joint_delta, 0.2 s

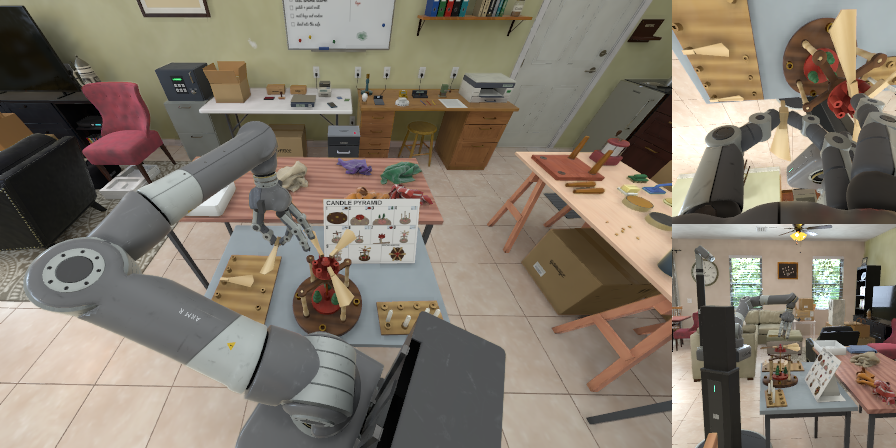R joints -22 63 -104 110 5 129 18, 371 -252 327, -15 18 -97, -92 -39 7, 5, tips 0 -16 175, 30 95 176, 0 12 177, -30 94 176. Torso joints 751. Base. Head -61 44. Camera -20 85 863, 35 -62 -70, -87 -49 0

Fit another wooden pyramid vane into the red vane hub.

R517490461557461512522495t500523489i500500500m500465480r500500500 T499 B500500500
